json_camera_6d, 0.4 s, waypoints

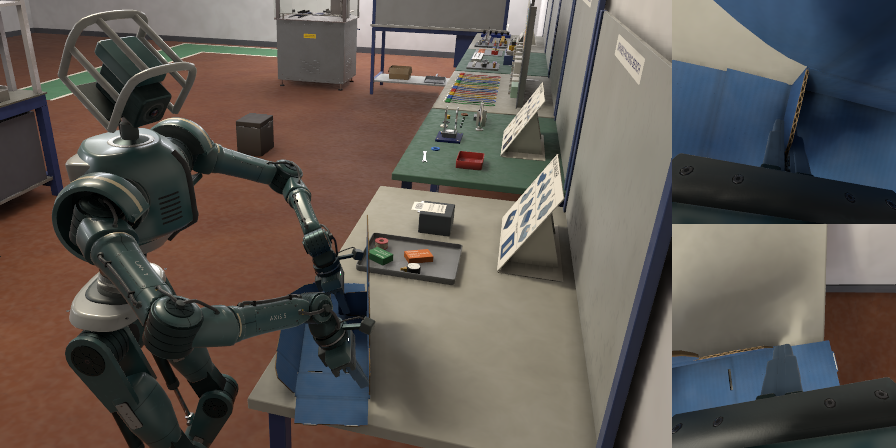R 56 333 1273, 49 79 37, -2 43 -90, 0. L 26 225 1602, 35 85 38, -2 42 -91, 2. Base. Camera 903, 1 -91 -42
{"right": {"position": [0.056, 0.333, 1.273], "rotation": [0.874, -0.432, -0.224, -0.018, 0.431, -0.902], "gripper": 0.000}, "left": {"position": [0.026, 0.225, 1.602], "rotation": [0.935, -0.316, -0.162, -0.017, 0.416, -0.909], "gripper": 0.002}, "base": [0.000, 0.000, 0.000]}

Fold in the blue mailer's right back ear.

{"right": {"position": [0.073, 0.350, 1.289], "rotation": [0.874, -0.431, -0.223, -0.017, 0.431, -0.902], "gripper": 0.000}, "left": {"position": [0.026, 0.237, 1.611], "rotation": [0.943, -0.296, -0.151, -0.014, 0.419, -0.908], "gripper": 0.000}, "base": [0.000, 0.000, 0.000]}
